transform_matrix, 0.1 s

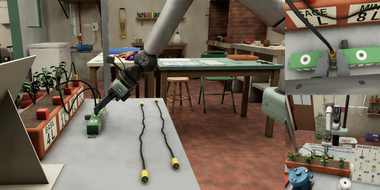R 707 -46 62, 72 0 -69, 0 -100 0, 13. Base. Camera 579 821 316, -2 -97 -24, -100 3 -1
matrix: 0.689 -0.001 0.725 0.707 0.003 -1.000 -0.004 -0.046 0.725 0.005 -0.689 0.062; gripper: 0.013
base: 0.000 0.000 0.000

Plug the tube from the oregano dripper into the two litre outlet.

matrix: 0.717 -0.001 0.697 0.704 0.002 -1.000 -0.004 -0.045 0.697 0.004 -0.717 0.040; gripper: 0.000
